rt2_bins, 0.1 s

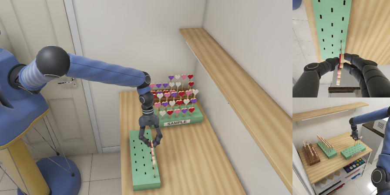R 154 -995 217, -24 -24 -94, 59 -81 6, 7, tips 0 -15 177, 15 14 178, -15 15 178. Base. Camera -531 -1324 1119, 70 37 -61, 47 -88 0

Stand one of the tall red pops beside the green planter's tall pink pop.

0 128 128 129 128 128 128 255 128 127 129 128 129 128 128 129 128 128 128 128
